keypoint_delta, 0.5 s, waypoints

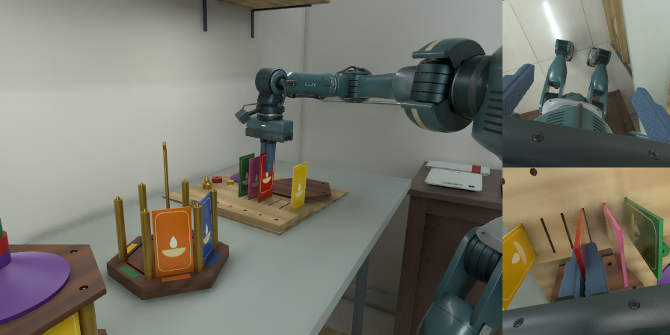R 41 236 894, -3 100 2, -79 -4 61, 2. L 237 -106 394, 0 100 0, -49 0 87, 110. Base. Camera 345, 0 26 97, 100 -1 0

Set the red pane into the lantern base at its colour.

R441472442498501500509501499 L500501499 B500500500
